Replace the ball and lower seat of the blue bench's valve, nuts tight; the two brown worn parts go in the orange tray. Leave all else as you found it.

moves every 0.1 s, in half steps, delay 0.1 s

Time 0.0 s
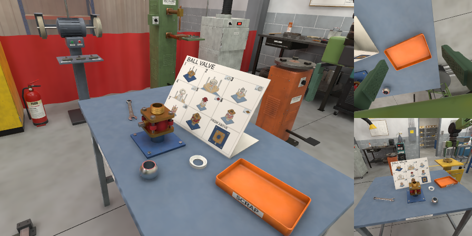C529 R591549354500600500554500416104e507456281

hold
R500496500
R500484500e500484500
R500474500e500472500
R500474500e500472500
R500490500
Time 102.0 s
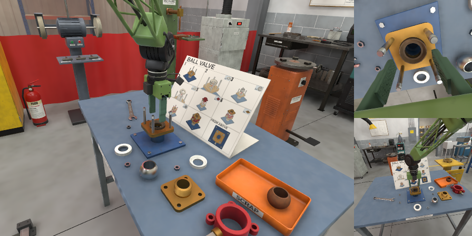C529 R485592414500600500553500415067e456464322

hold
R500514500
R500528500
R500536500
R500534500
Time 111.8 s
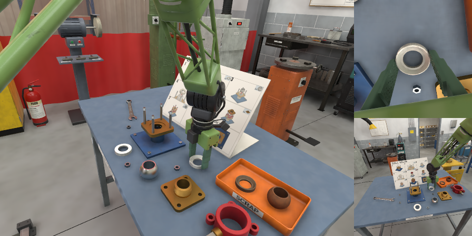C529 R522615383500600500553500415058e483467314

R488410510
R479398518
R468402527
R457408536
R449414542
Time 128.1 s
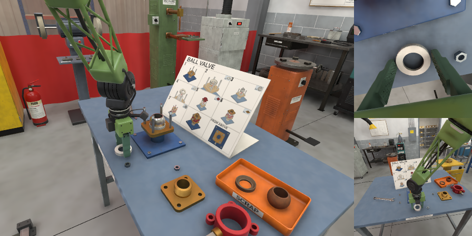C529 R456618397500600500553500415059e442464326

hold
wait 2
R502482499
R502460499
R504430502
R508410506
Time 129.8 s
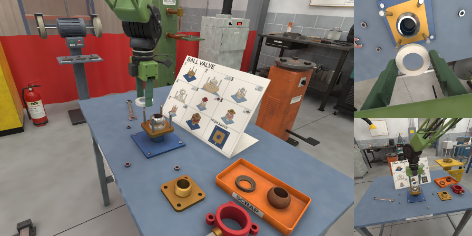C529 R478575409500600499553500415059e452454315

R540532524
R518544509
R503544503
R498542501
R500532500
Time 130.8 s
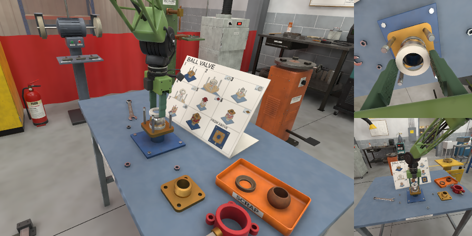C529 R485588414500600500553500415059e456462321

R500502500
R499504498
R499506498
R500508500
R500510500
R500510500
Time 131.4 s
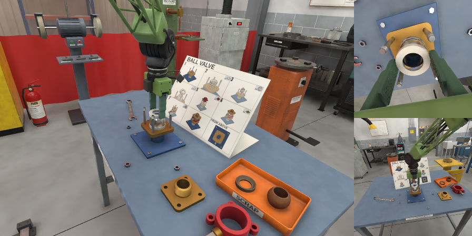C529 R485590414500600499553500415059e456463322

R500508500
R500508500
R500508500
hold
hold
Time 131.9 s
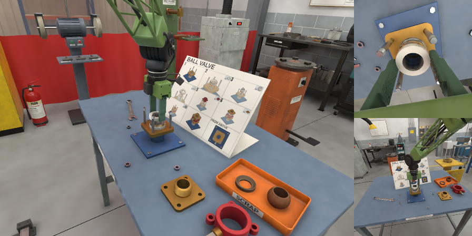C529 R485592413500600500553500415059e457464322

hold
R500500500500500500511
hold
hold
hold
R500492500
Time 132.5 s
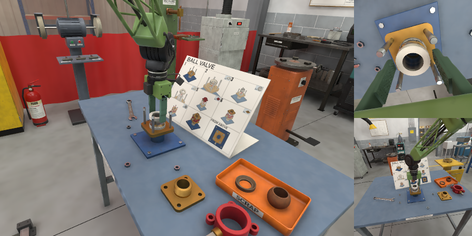C529 R485592413500600500553500415070e457464322

R500474500
R500452500
R500436500
R505436488500498500525
R519448466
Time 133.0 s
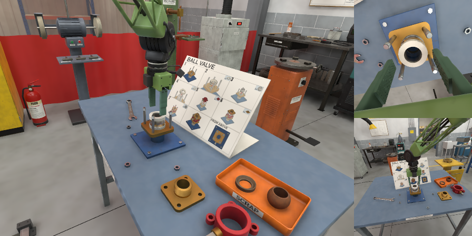C529 R485581413500600500553500415070e455458317

R532464442
R543478420
R548490408
R551498405500498500500
R551502405
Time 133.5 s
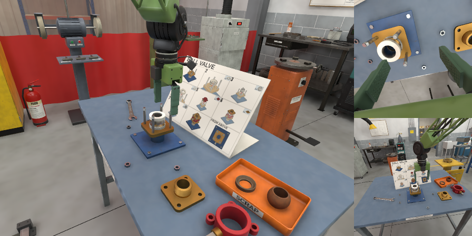C529 R495574395500600500554500416095e461447303

R551504405500498500500
R551508405
R551510405
R551512405497498500500
R551514405
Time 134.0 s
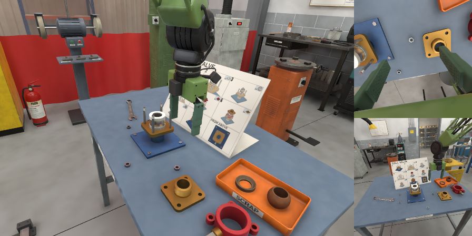C529 R509576370500600501555501416095e469439289

R550516406500498500500
R550518406500498500500
R548524408
R549530409
R546532412
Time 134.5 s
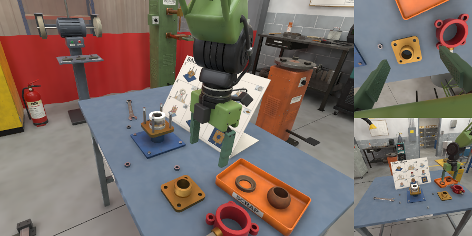C529 R523582345500600500556500417095e478435278

R544536419500498500500
R539542428
R531548440
R522548458
R512540477
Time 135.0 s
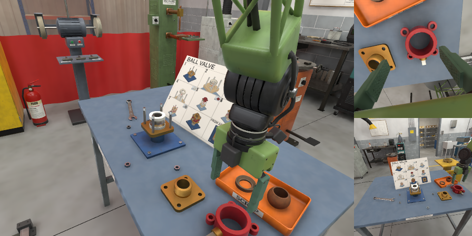C529 R533591327500600501557501418095e486437274

R505526491
hold
R500502500499498498500
hold
hold
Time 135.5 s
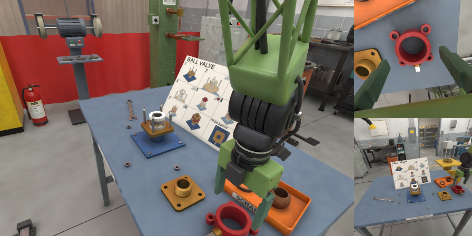C529 R535598324500600500558500418095e490440275

hold
R501508502500506500500
R503520500500510500500
R503540500500508500500
R500552500
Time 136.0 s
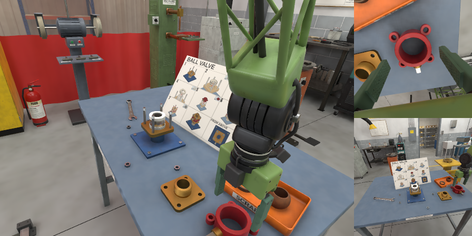C529 R535600324500600500554500416095e492442277

R501550502
R500538500
R500526500
R499518498
R499508498
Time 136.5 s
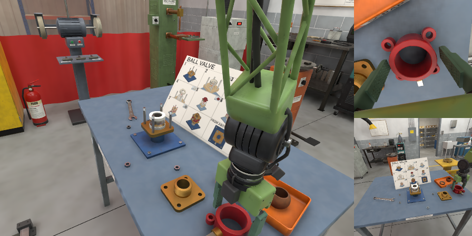C529 R535611324500600500554500416095e496448282

hold
hold
R500500500500500500475
hold
hold
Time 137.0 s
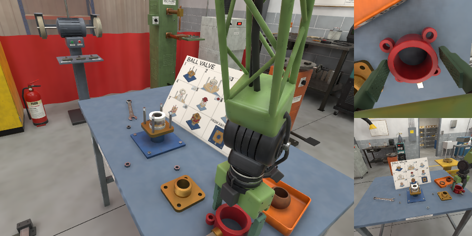C529 R535612324500600500554500416084e496448282

hold
hold
hold
hold
hold
R498482501
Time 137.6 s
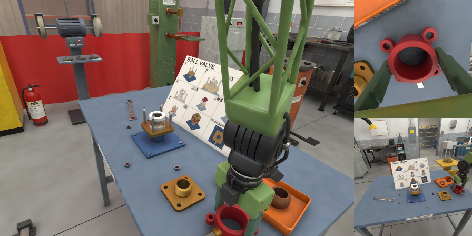C529 R535612324500600500554500416079e497448282

R500464503
R496438508
R492418515
R485414526
R481420537
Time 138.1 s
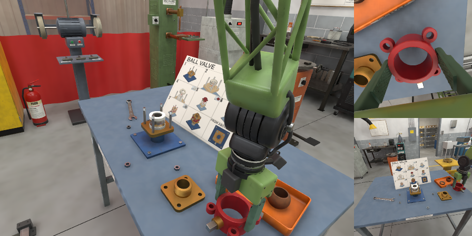C529 R534599327500600500554500416079e488440276

R477430548
R471430556
R466436562
R464442569
R461448575
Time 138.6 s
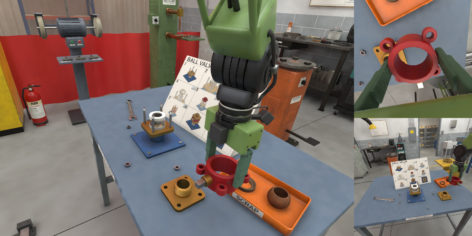C529 R526581341500600500554500416079e477434277

R457450580
R454454585
R454460588
R452466589
R452468589
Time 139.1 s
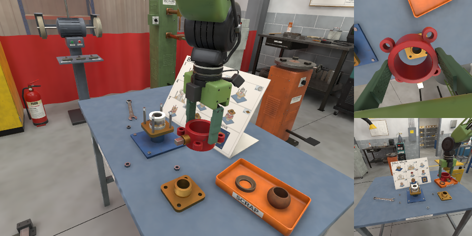C529 R514570363500600500554499416079e467436285

R451470591
R449476592
R450482594
R450486594
R449488592
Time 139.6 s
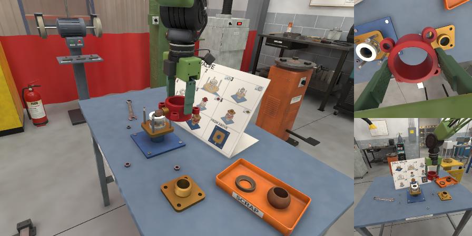C529 R500565387500600500554499416079e460442298

R449494592
R452506589
R456520581
R466538562
R478548539
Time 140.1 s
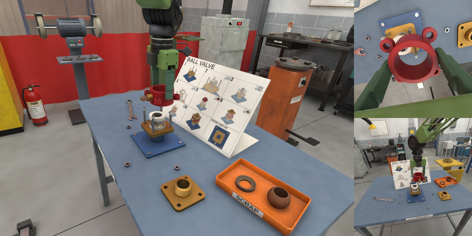C529 R487568410500600500554500416079e455454313

R491546518
R498536504
R500524497
R500514497
R500504500
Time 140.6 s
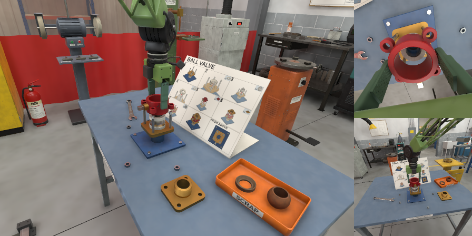C529 R485579414500600500554500416079e455459318

hold
hold
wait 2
R499494498
R497498497500498500500
R497502497
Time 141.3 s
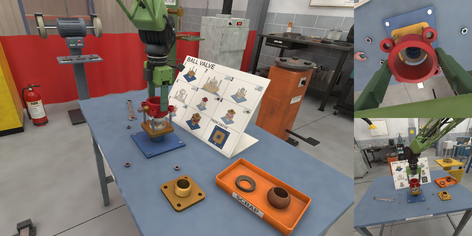C529 R485580414501600500554500416079e455459318

R499506498
R502506499
R500506497
R499504498
R499504498
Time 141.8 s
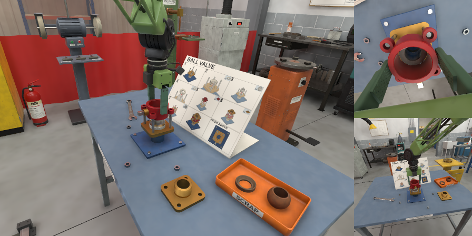C529 R485583413501600500554500416079e455460319

R500506500
R500506500
R499504498
R499504498
R500504500
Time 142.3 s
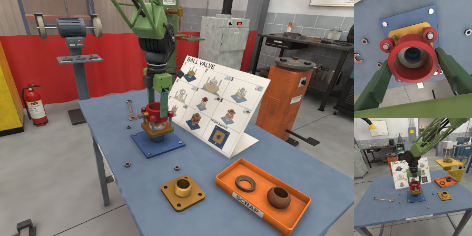C529 R485586413501600500554500416079e456461320

R500504500
R499504498
R499504498
R500506500
R500504500
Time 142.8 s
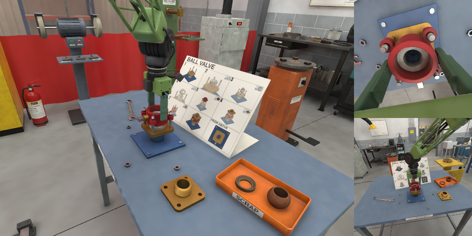C529 R485589414501600500554500416079e456462321

R500504500
R499504498
R499506498
R500506500
R500504500
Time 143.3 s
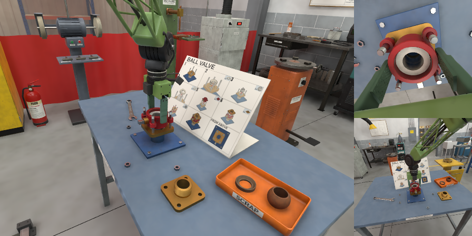C529 R485592414501600500554500416079e456464322

R500504500
R500504497
hold
hold
hold
R500500500498500501515
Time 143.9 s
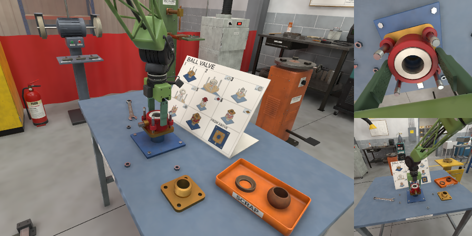C529 R485594413501600500554500416079e457464323

hold
hold
hold
R499492498
R499476498
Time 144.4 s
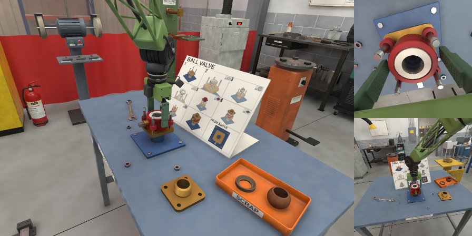C529 R485594413500600499554500416095e457465323

R500452500
R500432500
R502426493500500500470
R505436481
R515458459
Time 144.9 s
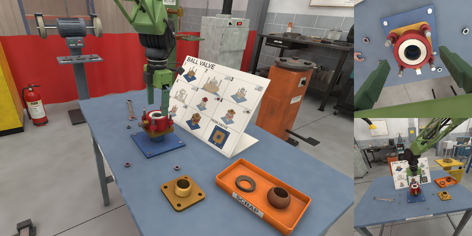C529 R485579412500600500554500416088e455457316

R525474433
R531486412
R533496405
R533504402500500500500
R534508401
